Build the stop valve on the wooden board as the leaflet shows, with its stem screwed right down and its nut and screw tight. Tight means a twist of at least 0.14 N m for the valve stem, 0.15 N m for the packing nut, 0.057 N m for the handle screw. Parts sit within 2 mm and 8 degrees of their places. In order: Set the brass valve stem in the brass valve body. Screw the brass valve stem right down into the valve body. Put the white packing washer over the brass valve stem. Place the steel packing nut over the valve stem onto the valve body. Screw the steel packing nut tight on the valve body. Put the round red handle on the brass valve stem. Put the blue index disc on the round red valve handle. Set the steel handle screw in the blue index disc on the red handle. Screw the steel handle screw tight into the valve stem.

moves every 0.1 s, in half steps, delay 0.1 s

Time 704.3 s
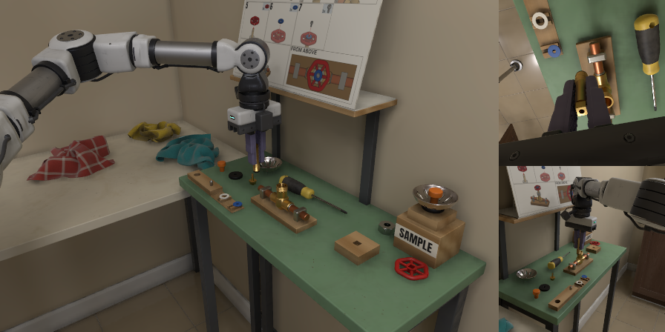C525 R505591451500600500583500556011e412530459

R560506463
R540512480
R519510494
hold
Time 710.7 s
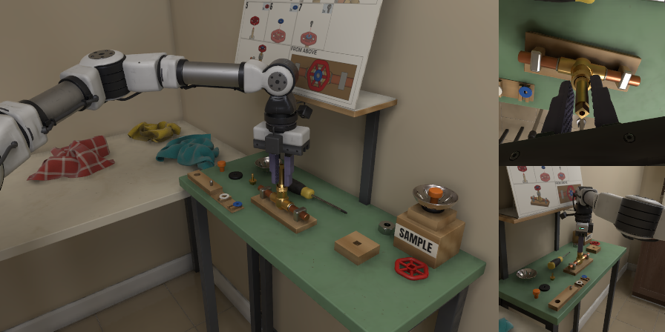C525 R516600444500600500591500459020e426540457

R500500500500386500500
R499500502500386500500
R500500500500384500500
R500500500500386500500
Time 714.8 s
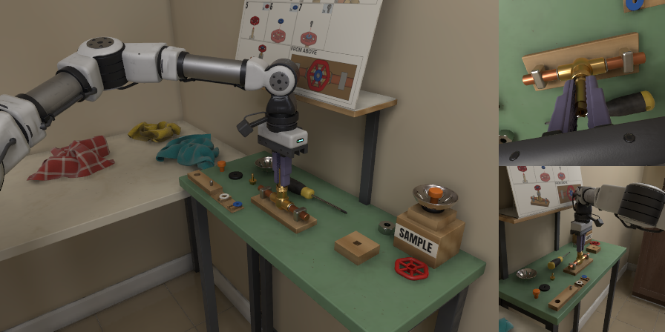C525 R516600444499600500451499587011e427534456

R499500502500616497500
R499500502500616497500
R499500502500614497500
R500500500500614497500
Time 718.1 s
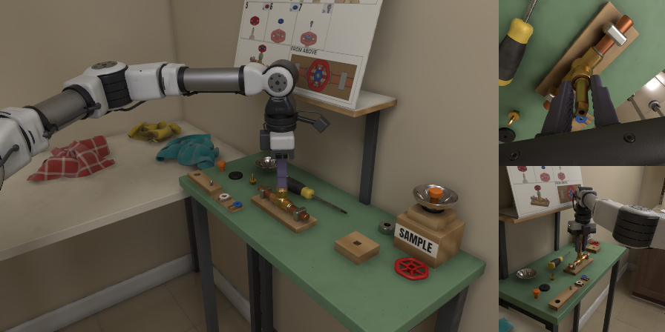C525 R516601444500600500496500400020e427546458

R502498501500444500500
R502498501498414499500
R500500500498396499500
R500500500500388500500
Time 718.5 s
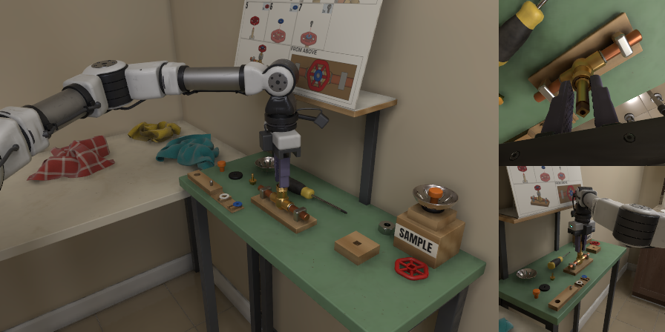C525 R516601444500600500531500405020e427545458

R500500500499386502500
R500500500499386502500
R500500500500386500500
R500500500500386500500
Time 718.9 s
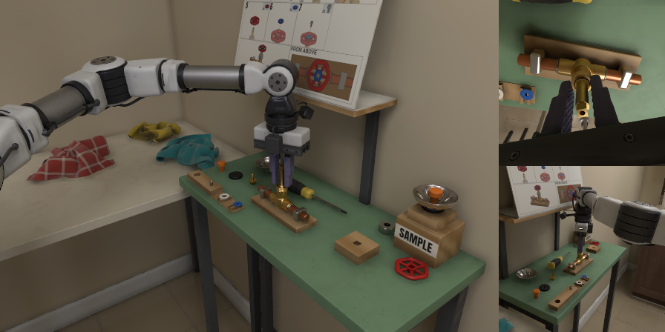C525 R516601444500600500589500455020e427543458

R500500500500386500500
R500500500498384499500
R500500500498384499500
R500500500499386502500
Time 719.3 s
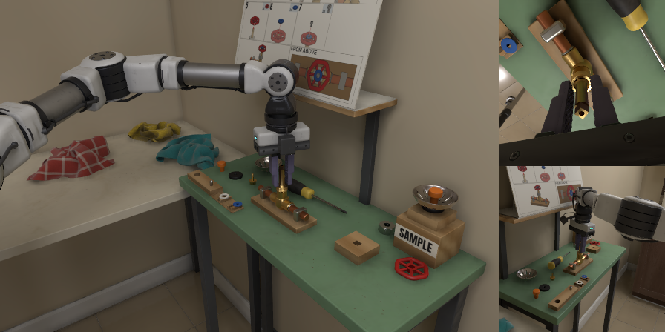C525 R516601444500600500594500533020e426540458

R500498500499386502500
R500498500500386500500
R498500499500386500500
R500500500500386500500
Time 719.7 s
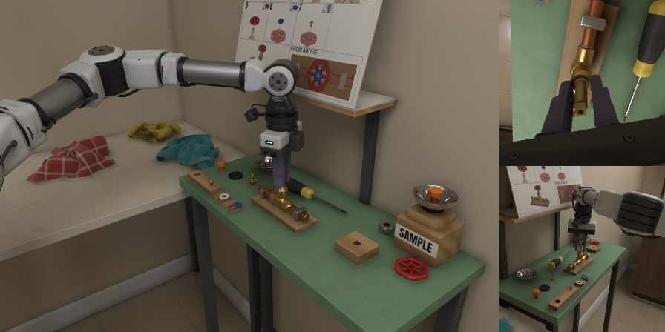C525 R516601444500600500542500591020e426537457

R500500500500386500500
R500500500500386500500
R500500500500386500500
R500500500499386502500
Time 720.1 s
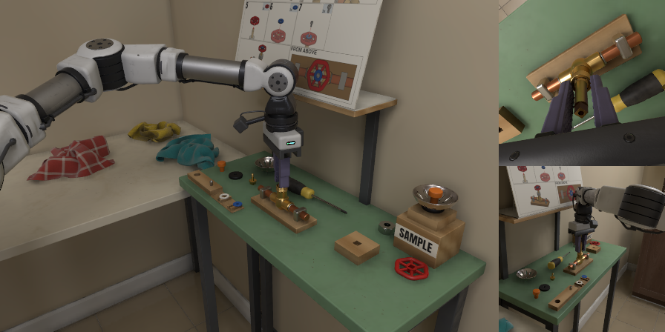C525 R516601444500600500465500594020e427534456

R500500500497386500500
R500500500500386500500
R498500499500384500500e501484496
R500500500500384500500
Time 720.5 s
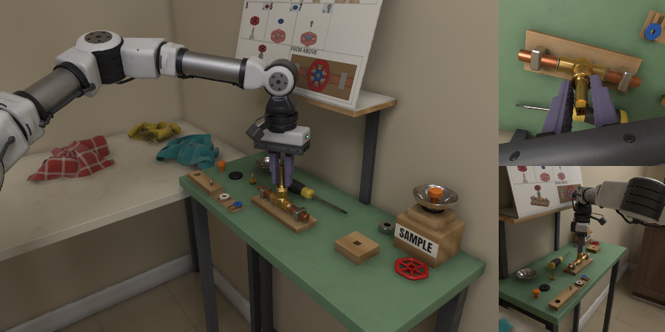C525 R516601444500600500408500540020e427530455

R500500500500390500500
R500500500499406502500
R501498498500428500500
R500500500500460500500
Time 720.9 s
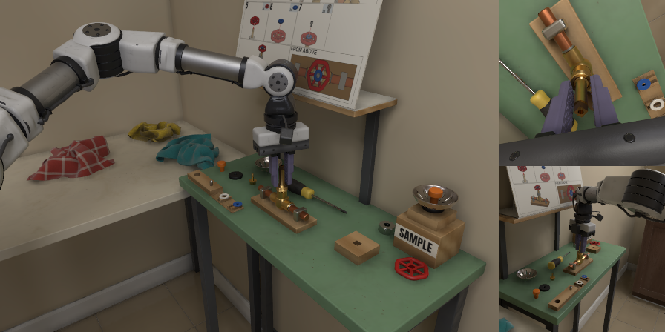C525 R516600444500600500406500467020e427526454

R500500500500486500500
hold
hold
R500500500500500500480
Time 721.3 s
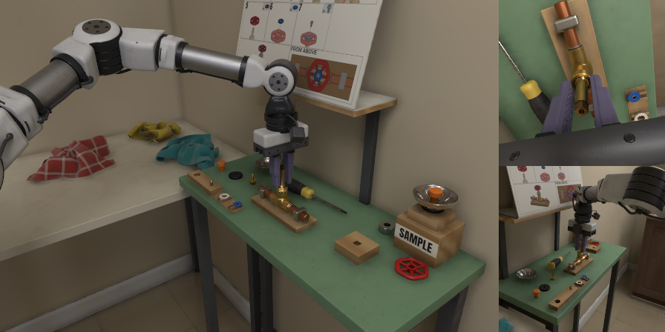C525 R516600444500600500413500450020e427525453

hold
hold
hold
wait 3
R500500500500516500500
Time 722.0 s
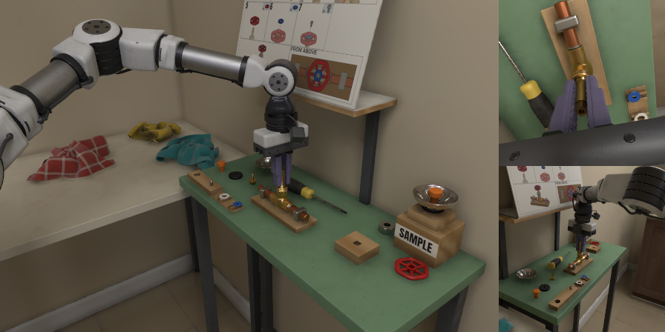C525 R516600444500600500413500450011e427525453

R500500500500542500500
R500500500500572500500
R500500500500596500500
R500500500501610498500
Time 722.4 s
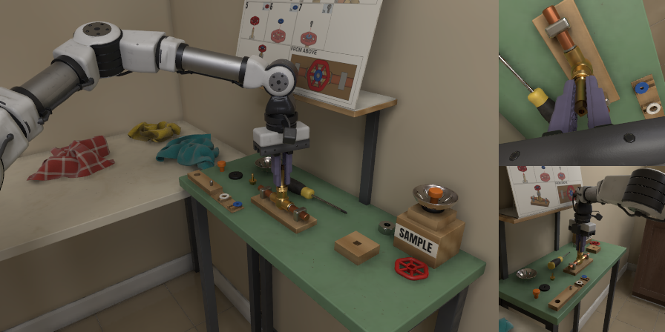C525 R516601444500600500403500475011e427527454

R500500500501614498500
R500500500501614498500
R500500500501614498500
R500500500501614498500
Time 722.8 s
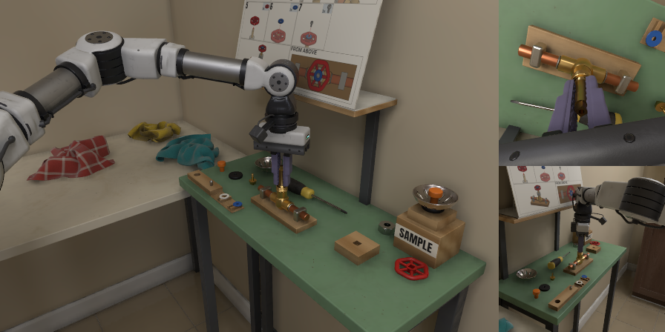C525 R516601444500600500413500550011e427531455

R500500500501616498500
R500500500500616497500
R500500500500614497500
R500500500500614497500
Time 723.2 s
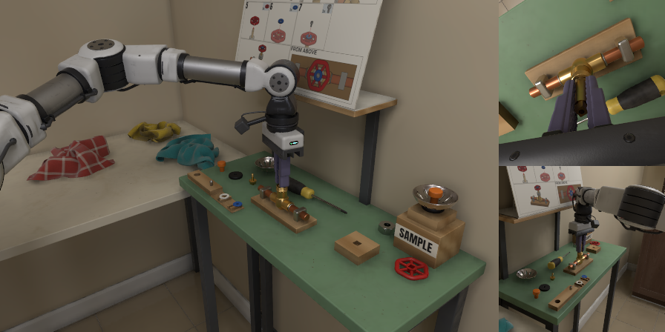C525 R516601444499600500476500597011e427535456

R499500502500614497500
R499500502500614497500
R499500502498614499500
R499498502498614499500
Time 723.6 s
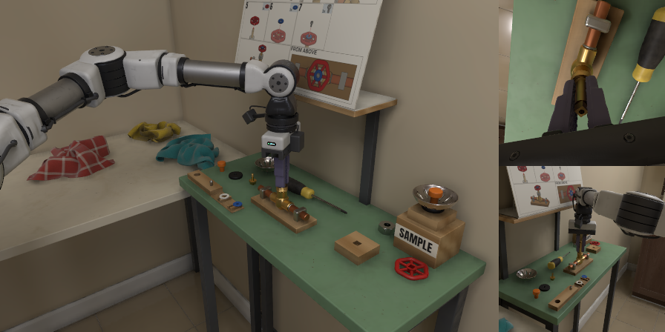C525 R516601444500600500552500585011e427538457

R499498502498614499500
R499498502498614499500
R499498502498614499500
R500498503498614499500
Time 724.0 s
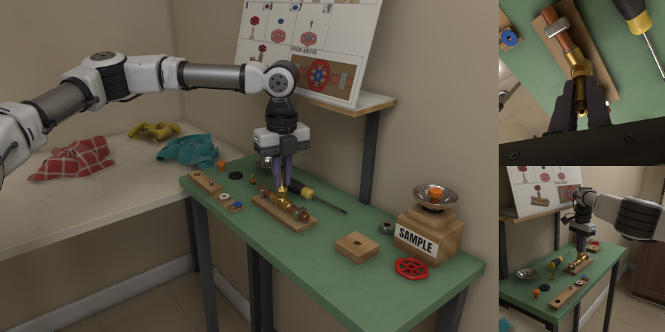C525 R516601444499600500598500522011e427541458

R500498503500614497500
R500498503500614497500
R500498503500614500500
R502498501500614500500
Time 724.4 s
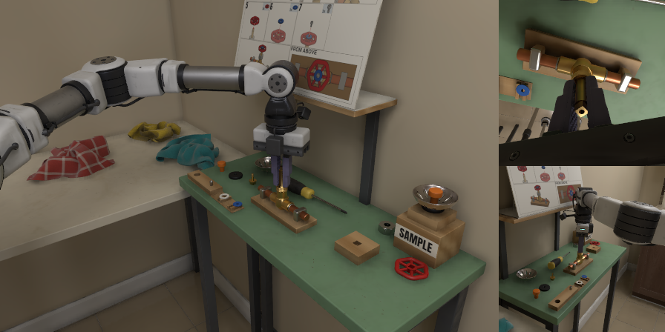C525 R516601444500600500584500445011e427543458

R502498501501614498500
R502498501501604498500
R502498501500586500500
R502498501498556499500
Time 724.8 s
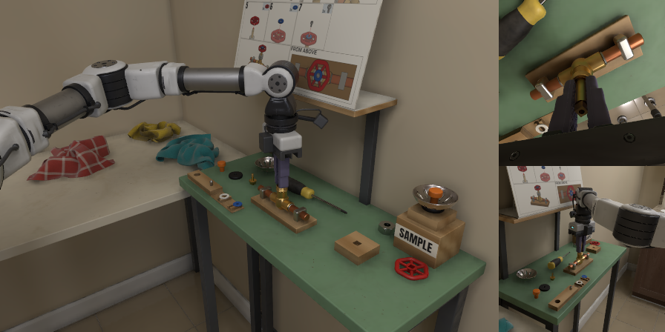C525 R516601444499600500521500402011e427545458

R502498501500526497500
hold
hold
R502498501500498500514
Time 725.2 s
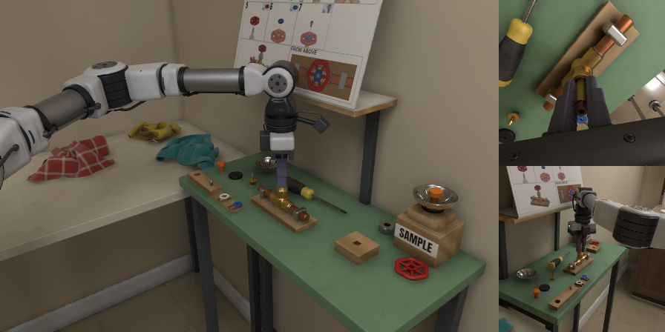C525 R516601444500600500495500400011e427546458

R502498501500498500509
hold
hold
hold
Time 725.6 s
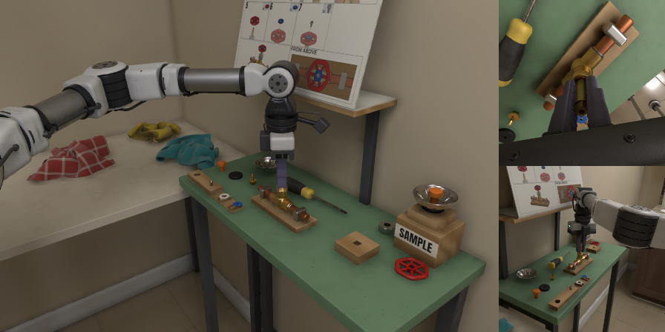C525 R516601444499600500496500400018e427546458

hold
R500500500500494500500
R500500500500472500500
R500500500500444500500
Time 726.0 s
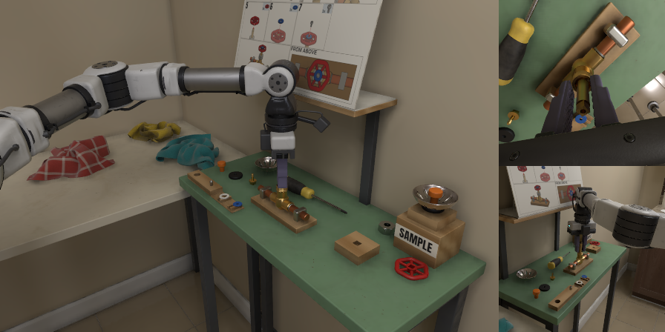C525 R516601444500600500499500400020e427545458

R498500499500414500500
R498500499498396499500
R500500500498388499500
R500500500500386500500
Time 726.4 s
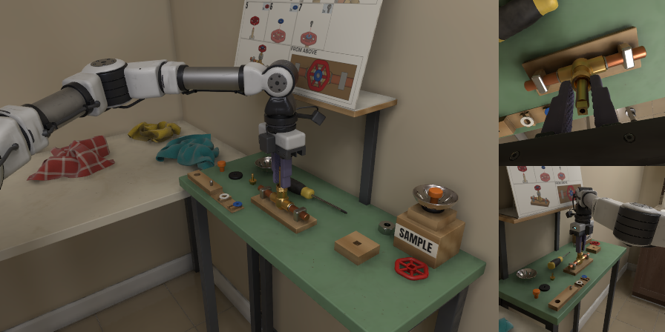C525 R516601444500600500557500418020e426544458

R500500500499386502500
R501500498499386502500
R502498501500384500500
R500498500500386500500
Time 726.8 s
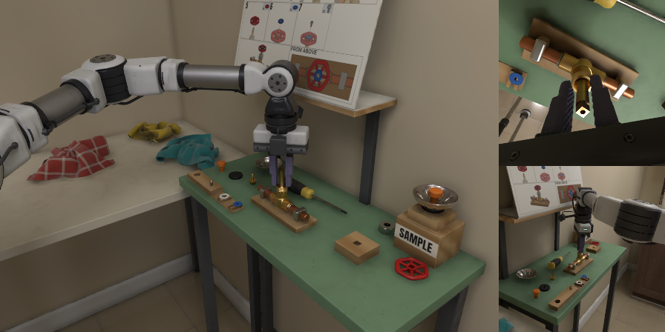C525 R516601444500600500599500483020e426542458

R500500500500386500500e498494499
R500500500499386502500
R500500500500386500500
R500498500500386500500
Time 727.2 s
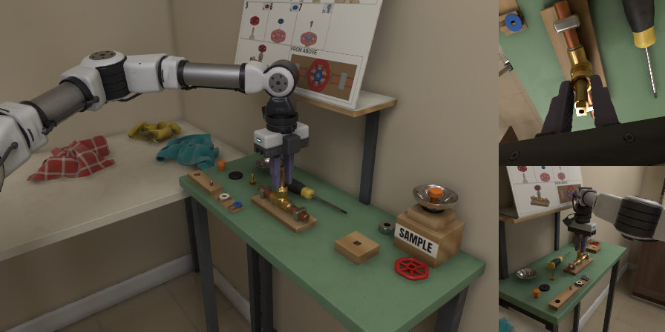C525 R516601444499600500581500559020e427540457

R498500499498386499500
R500500500498384499500
R499500502500384500500
R500498500499386502500
